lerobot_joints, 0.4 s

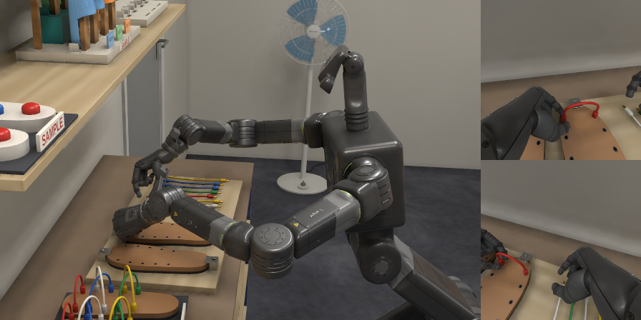R joints 82 32 -63 94 52 -70 75, 629 -64 86, 7 46 -88, 99 -15 0, 9, tips 15 30 124, 15 65 125, 6 44 75, -10 40 66, -21 39 60. L joints 83 40 -72 84 74 -46 54, 655 104 54, 1 -59 -81, -100 1 -2, 7, tips 17 -32 124, 16 -62 126, 6 -45 63, -10 -43 56, -22 -42 51. Torso joints 193. Base. Camera 469 1746 911, -6 -93 -37, -100 5 3
{"right_j1.pos": 82.2, "right_j2.pos": 32.1, "right_j3.pos": -63.3, "right_j4.pos": 94.0, "right_j5.pos": 52.0, "right_j6.pos": -70.0, "right_j7.pos": 75.3, "right_grip.pos": 10, "right_thumb_x.pos": 15.4, "right_thumb_y.pos": 29.8, "right_thumb_z.pos": 124.1, "right_index_x.pos": 15.1, "right_index_y.pos": 64.5, "right_index_z.pos": 125.0, "right_middle_x.pos": 6.2, "right_middle_y.pos": 43.9, "right_middle_z.pos": 74.6, "right_ring_x.pos": -9.8, "right_ring_y.pos": 40.2, "right_ring_z.pos": 65.9, "right_little_x.pos": -21.2, "right_little_y.pos": 39.0, "right_little_z.pos": 59.8, "left_j1.pos": 83.2, "left_j2.pos": 39.7, "left_j3.pos": -71.8, "left_j4.pos": 84.0, "left_j5.pos": 73.6, "left_j6.pos": -46.1, "left_j7.pos": 54.3, "left_grip.pos": 7, "left_thumb_x.pos": 16.6, "left_thumb_y.pos": -31.9, "left_thumb_z.pos": 124.5, "left_index_x.pos": 16.2, "left_index_y.pos": -62.3, "left_index_z.pos": 126.0, "left_middle_x.pos": 6.5, "left_middle_y.pos": -45.0, "left_middle_z.pos": 62.9, "left_ring_x.pos": -9.9, "left_ring_y.pos": -43.2, "left_ring_z.pos": 55.8, "left_little_x.pos": -22.0, "left_little_y.pos": -41.8, "left_little_z.pos": 51.2, "t1.pos": 192.6, "forward.pos": 0.0, "left.pos": 0.0, "turn_left.pos": 0.0}

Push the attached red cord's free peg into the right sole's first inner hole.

{"right_j1.pos": 82.2, "right_j2.pos": 32.1, "right_j3.pos": -63.3, "right_j4.pos": 94.0, "right_j5.pos": 52.0, "right_j6.pos": -69.9, "right_j7.pos": 75.2, "right_grip.pos": 10, "right_thumb_x.pos": 15.4, "right_thumb_y.pos": 29.9, "right_thumb_z.pos": 124.1, "right_index_x.pos": 15.2, "right_index_y.pos": 65.6, "right_index_z.pos": 125.2, "right_middle_x.pos": 6.1, "right_middle_y.pos": 43.8, "right_middle_z.pos": 74.6, "right_ring_x.pos": -9.9, "right_ring_y.pos": 40.3, "right_ring_z.pos": 66.4, "right_little_x.pos": -21.0, "right_little_y.pos": 39.0, "right_little_z.pos": 59.8, "left_j1.pos": 85.0, "left_j2.pos": 38.8, "left_j3.pos": -72.6, "left_j4.pos": 84.0, "left_j5.pos": 72.1, "left_j6.pos": -49.0, "left_j7.pos": 55.1, "left_grip.pos": 8, "left_thumb_x.pos": 15.6, "left_thumb_y.pos": -30.9, "left_thumb_z.pos": 124.5, "left_index_x.pos": 15.2, "left_index_y.pos": -62.3, "left_index_z.pos": 126.0, "left_middle_x.pos": 6.5, "left_middle_y.pos": -43.7, "left_middle_z.pos": 71.4, "left_ring_x.pos": -9.9, "left_ring_y.pos": -40.7, "left_ring_z.pos": 63.1, "left_little_x.pos": -22.0, "left_little_y.pos": -40.7, "left_little_z.pos": 56.8, "t1.pos": 192.6, "forward.pos": 0.0, "left.pos": 0.1, "turn_left.pos": 0.0}
